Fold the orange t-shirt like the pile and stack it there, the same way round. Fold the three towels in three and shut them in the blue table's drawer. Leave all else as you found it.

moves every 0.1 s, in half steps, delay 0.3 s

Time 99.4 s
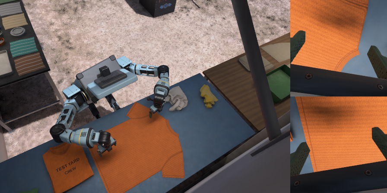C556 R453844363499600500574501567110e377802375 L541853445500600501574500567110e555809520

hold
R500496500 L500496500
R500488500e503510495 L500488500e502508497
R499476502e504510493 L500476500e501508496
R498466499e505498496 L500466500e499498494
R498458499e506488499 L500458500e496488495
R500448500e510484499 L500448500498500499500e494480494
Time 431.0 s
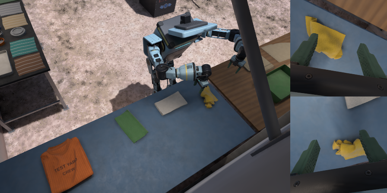C556 R622807479500600500462500592070e547771489 L706807533500600500567500426070e716772607

B500514500
B500510500
B500505500
L498500499
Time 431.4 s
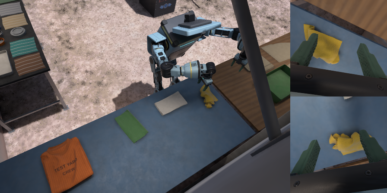C556 R630807484500600500462500592070e555771494 L714807538500600500567500426070e724772612

hold
hold
hold
hold
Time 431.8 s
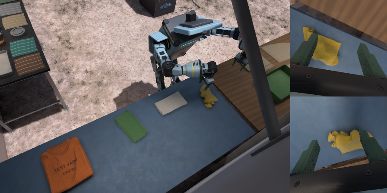C556 R632807486500600500462500592070e558771495 L717807539500600500567500426070e727772613

R500502512500504500468 L498502492500508500468
R500506526500510500500 L498506482500516500500
R500510540500518500500 L495510471500524500500
R500514550500522500500 L494512465500530500500
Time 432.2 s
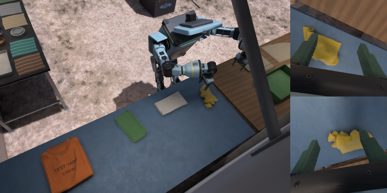C556 R632807486500600500462500592070e558771495 L717807539500600500567500426070e727772613

R503516554500522500500 L493516464500532500500
R504518555502522501500 L491520466500532500500
R505520554502522501500 L490522467498532499500
R508524550500524500500 L490522467499532497500
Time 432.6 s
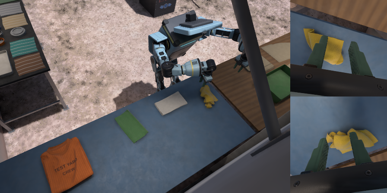C556 R632809494500600500473500596038e557772495 L716809534499600500554500416038e725773608

R510524550500524500500 L488524468501534498500
R513526549500522500500e515500503 L485526468500534500500
R515528546502522501500 L485526471500532500500
R516528544502522501500 L484526473500532500500
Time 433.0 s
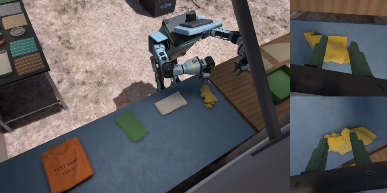C556 R633813505500600500490500599038e558773495 L714813526500600500532500405038e722775601

R520528542500522500500 L482530473500532500500
R524530540500524500500 L482530473498532499500e486508481
R525532538500524500500 L480530475498534499500e486506481
R529532536501524498500 L479532477500534500500
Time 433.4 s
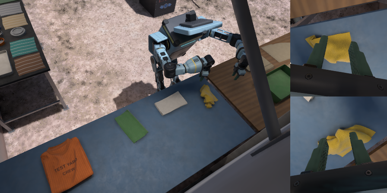C556 R636819516500600500507500600038e562774496 L711819520500600501507501400038e718778595

R533532534500524500500 L475536479500532500500
R538534532500526500500 L474532478500532500500
R545536537500528500500 L468534479500532500500
R548536539500528500500 L464538481500532500500
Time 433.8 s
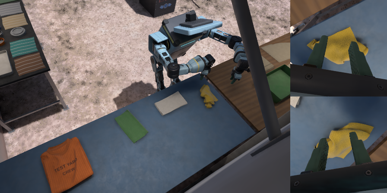C556 R641826524500600500525500597038e569777497 L706826514500600500482500402038e715780590

R551540539501528498500e554514524 L462540482498534499500
R550544537501530498500 L461542484498534499500
R549544535500530500500 L461546486500532500500
R546548532500528500500 L464548486500532500500
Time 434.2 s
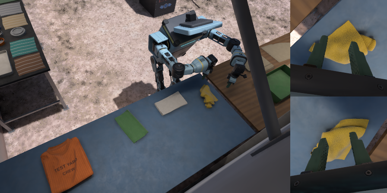C556 R650833532499600500544500590038e580780501 L700834510500600501458500409038e711784586

R541554529498528499500 L469554489500532500500e483520486
R533558522498528499500 L473558490500532500500
R522564514501528498500 L483564493500532500500
R512572508501526498500 L489572498500530500500
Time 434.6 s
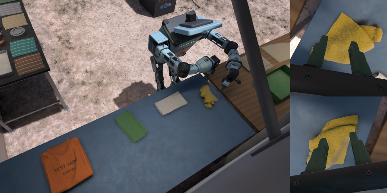C556 R661843540499600500563500578038e591785507 L691844506500600500437500423038e707790582

R505562503498518499500 L497562498500522500500
R501550503500508500500 L498550499500514500500
R500528500500504500500 L500526500
L500510500
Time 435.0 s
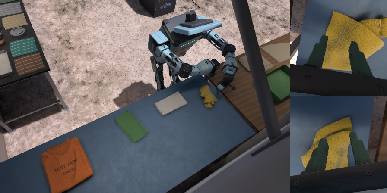C556 R666857544500600500578500563038e596793512 L687857505500600500420500440038e704796580

hold
hold
R499512502500494500500e500500500 L503512502
R498528503500490500500e502508501 L505528503
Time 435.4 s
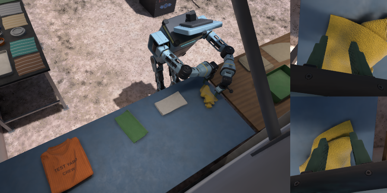C556 R666864544500600500581500559038e597797513 L687864505500600500417500445038e703800580

R498546503500486500500e501522503 L506546502
R498556503500486500500e498530506 L504554501
R500548500501490498500e502524508 L503548499
R501536498e501518506 L502536501
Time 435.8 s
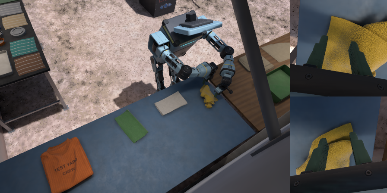C556 R666870545499600500577500564038e597799513 L688870505500600501417500445038e703803580

R501520498500500500500 L502520501
hold
hold
hold
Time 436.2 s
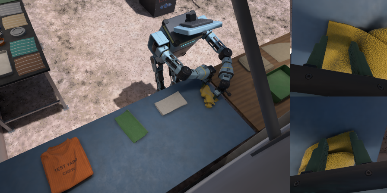C556 R666878545500600500574500568038e597804514 L688878506500600501417501445038e701807580

R506506494 L500506500
R508510491 L500512500
R506508494
R502502497
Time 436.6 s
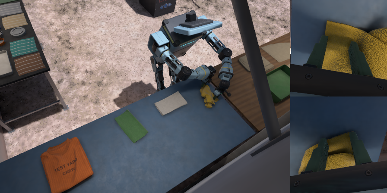C556 R666878544500600500574500568038e597803514 L688878505500600500417500445038e701807580

hold
hold
R500508500 L500510500
R500516500 L500516500
R500514500 L500514500
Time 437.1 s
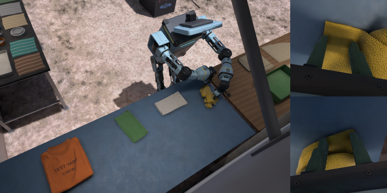C556 R667879543500600500574500568038e598804515 L688879505500600500417500445038e701807580

hold
hold
hold
R498504499500500500497 L498502499500500500497
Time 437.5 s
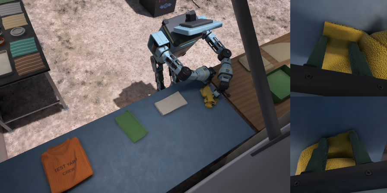C556 R667881543500600500574500567038e598805515 L688881505500600500417500445038e700808579

hold
R497504498500500500497 L497502498500500500497
hold
R497504498500500500497 L497502498500500500497
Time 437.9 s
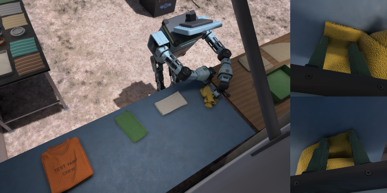C556 R667881543500600500574500568035e598805515 L688881505500600500417500445035e700809579

R495504497 L497502498
R495504497501500503497 L497502498500500500497
hold
R498504496500500500497 L498502499500500500497
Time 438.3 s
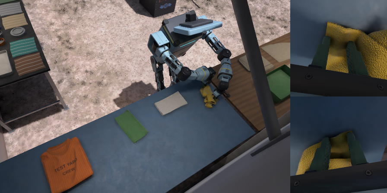C556 R667881543501600500574500568030e597805515 L687881505500600500417500445029e700809579

L497502498
R495504497500500500497 L497502498500500500497
hold
R497504498499500502497 L498502499500500500497
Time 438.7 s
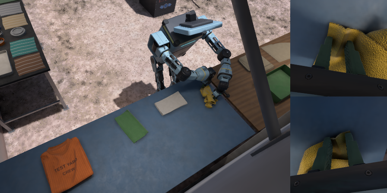C556 R666881542500600500574500568024e597805514 L687881505500600500417500445023e699809579

hold
R498504499500500500497 L501502498500500500497
hold
R500504500502500501493 L500502500500500500493
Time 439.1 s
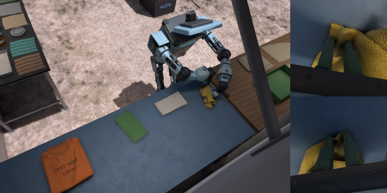C556 R666881542500600500574500568018e597805514 L686881504500600500417500445017e699809579

R500504500502500501493 L500502500500500500493
R500504500500500500495
hold
hold
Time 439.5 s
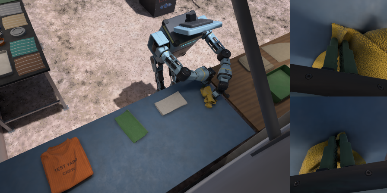C556 R666881542500600500574500568007e596805514 L686881504500600500417500445005e699809578

R496484499 L503484499
R492462502500498500500 L507462497500498500500e510474499
R486436500500496500500 L508434496500496500500e514460500
R481420497502494501500 L507418497500494500500e516456501
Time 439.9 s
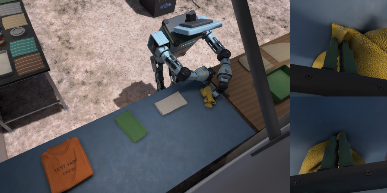C556 R666881542500600500574500568004e596805514 L686881504500600500417500445005e699809579

R477414492499488502500 L507412497497488501500e518456502
R473414490497480501500 L509414497497482501500e516456505
R468416484496476499500 L510416499497476501500
R464420479496476499500 L507420500497472498500
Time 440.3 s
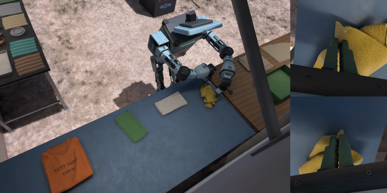C556 R662866541501600500571500570004e593798510 L688866504501600500419500442005e702801579

R460422476496474499500e459448475 L509424501497470498500
R460424474496474499500e455448478 L509422501496470499500
R461424472496472499500e453454481 L509424501496470499500
R463422469496472499500e453456484 L508422503494470498500
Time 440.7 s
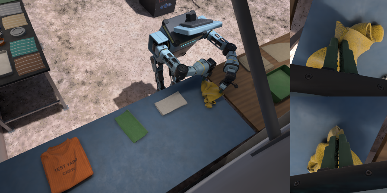C556 R655848537502600497558502582004e587787504 L690848503502600497431499428005e705792580

R467426466491474499500 L508428505489470498500
R471430464485474497500 L508430505485470497500
R475430462482474498500 L507428507482472498500e519462522
R479434460482474498500 L506434509482472498500e520464528
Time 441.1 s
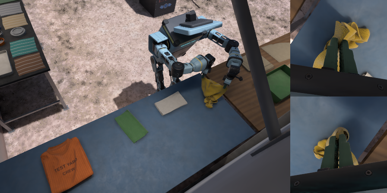C556 R647832530504600494540504591004e576777500 L692832504504600493449496414005e707784582

R481434456481474497500 L507434512482472498500e518466527
R483436453481474497500 L505436511482472498500
R489434452481474497500 L505434511482472498500
R490436453482474498500 L505438511482470498500
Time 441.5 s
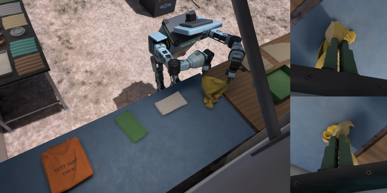C556 R642817522509598482522515596004e568768498 L693817506509598481469485406005e712777588

R493436452481474497500 L504436508483470496500
R495436453481476497500 L504436505482472498500
R496436455478478497500e472472506 L502436501479474498500
R501434455477478499500e477468509 L502436497477476499500e502470516
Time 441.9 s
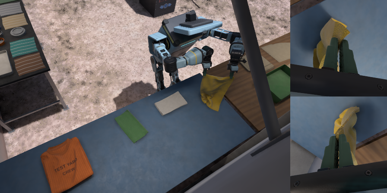C556 R639802511516594471503528596004e560762498 L695802508516594471490472405005e715771593

R504434454474480500500 L502434497473478501500e503470517
R506434451474482500500 L502432497473480501500
R508434448472482499500 L502434497473480501500
R511434447471482500500 L501436496473480501500
